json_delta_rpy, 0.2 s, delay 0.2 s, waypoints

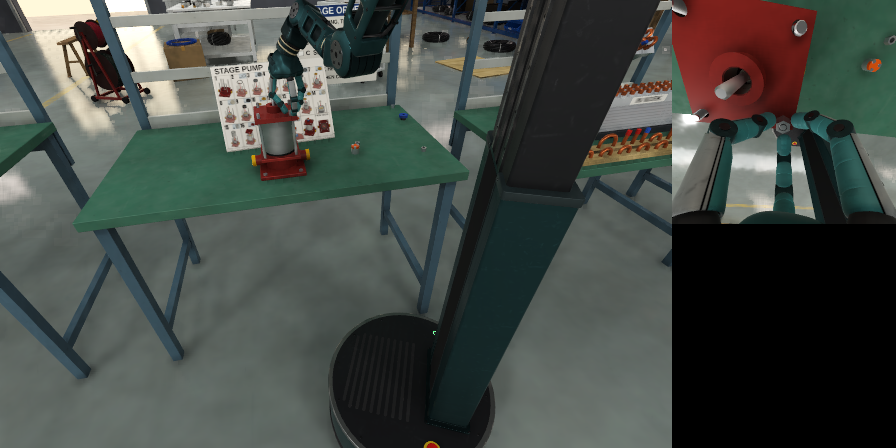R 449 -347 991, -4 0 -100, -100 -8 4, 23, tips 0 -20 152, 16 9 152, -18 10 153. Base. Camera 64 584 1328, 21 -76 -62, -97 -25 -3

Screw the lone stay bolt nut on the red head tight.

{"arm": {"position": {"x": 0.3, "y": -0.5, "z": -0.2}, "rotation": {"roll": 0.1, "pitch": -0.2, "yaw": 52.9}, "grip": 0.18, "thumb": {"thumb_x": 0.0, "thumb_y": -1.4, "thumb_z": 0.0}, "index": {"index_x": 2.4, "index_y": 1.5, "index_z": 0.1}, "middle": {"middle_x": -1.6, "middle_y": 0.6, "middle_z": 0.3}}}
